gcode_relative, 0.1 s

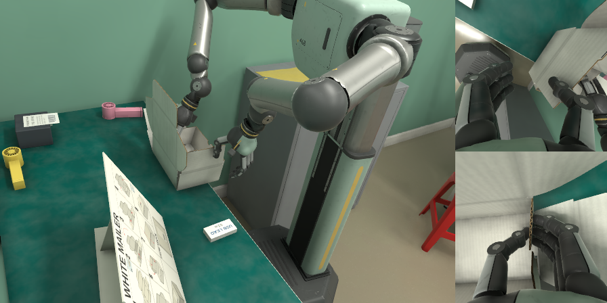R 512 -218 852, 52 7 -85, 14 -99 0, 0, tips 0 -8 144, 23 10 146, 0 8 146, -23 6 146. L 382 58 932, 23 -27 -93, 61 -71 36, 61, tips 0 40 145, 23 -38 147, 0 -39 147, -23 -38 147. Base. Camera 771 906 1622, -34 -75 -57, -93 34 12

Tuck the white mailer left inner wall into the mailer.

T1 G91 G1 X0.0 Y0.4 Z0.1
T2 G91 G1 X0.5 Y-7.7 Z-4.2 A-3.5 B-3.0 C0.7 S65.6
